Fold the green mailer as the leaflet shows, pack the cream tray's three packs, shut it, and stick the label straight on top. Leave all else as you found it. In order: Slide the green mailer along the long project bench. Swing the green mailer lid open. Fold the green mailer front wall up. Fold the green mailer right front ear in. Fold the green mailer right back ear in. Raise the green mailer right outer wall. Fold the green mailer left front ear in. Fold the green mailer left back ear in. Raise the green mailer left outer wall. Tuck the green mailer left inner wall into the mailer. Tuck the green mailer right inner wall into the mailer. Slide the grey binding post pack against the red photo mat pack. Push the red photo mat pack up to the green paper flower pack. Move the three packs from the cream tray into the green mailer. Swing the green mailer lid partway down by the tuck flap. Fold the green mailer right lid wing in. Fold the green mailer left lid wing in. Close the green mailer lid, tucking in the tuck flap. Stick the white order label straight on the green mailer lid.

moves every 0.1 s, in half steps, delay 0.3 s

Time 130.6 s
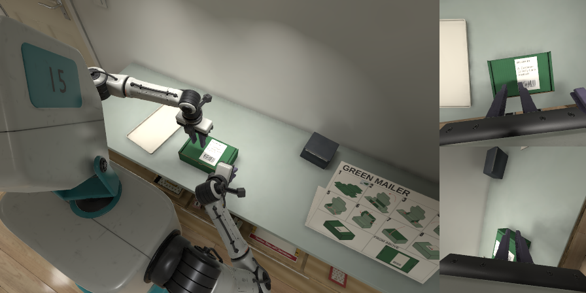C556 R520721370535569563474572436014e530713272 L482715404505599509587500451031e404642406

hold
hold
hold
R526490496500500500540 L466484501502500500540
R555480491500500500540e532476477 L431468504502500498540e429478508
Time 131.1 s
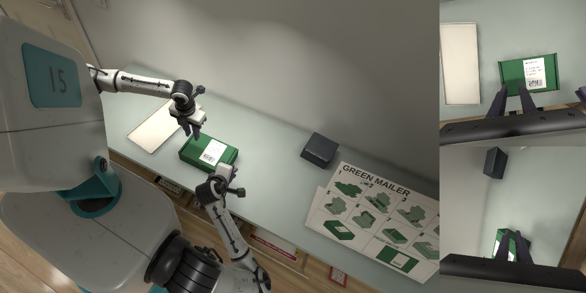C556 R520721370535569563474572435014e530713272 L479713406505599509587500451031e401641407

R561478488500500500540e539470471 L419460505502500498540e415474504
R561478488500500500540e537470473 L419462503502500498540
R563478490500500500540e535472473 L421464505502500498540
R559478491500500500528e530474477 L427466505502500500533
R535488495e517484486 L456478502
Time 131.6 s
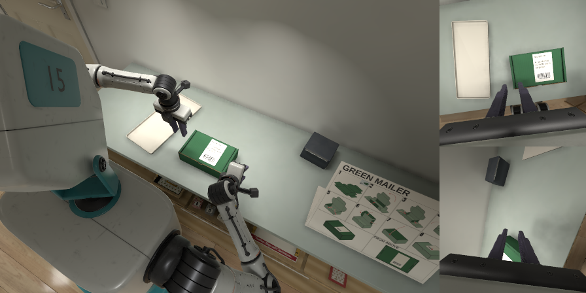C556 R533717368535569563474572435052e538707266 L463705407507599511587499451047e384636408

R512496497 L486492501
hold
hold
hold
hold
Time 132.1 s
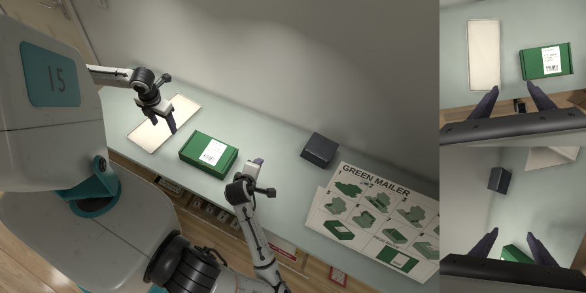C556 R541714366535569563474572435080e542703263 L453700408507599512587500451080e373634406

hold
hold
hold
hold
hold
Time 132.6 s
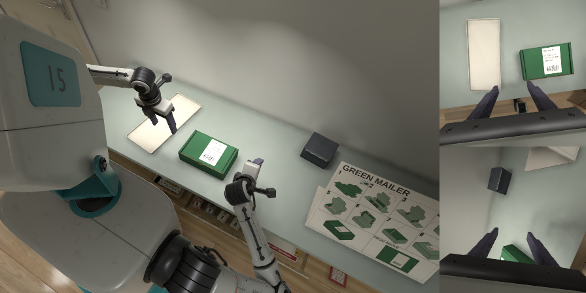C556 R541714366535569563474572435080e542703263 L453700408507599512587500451080e373634407

hold
hold
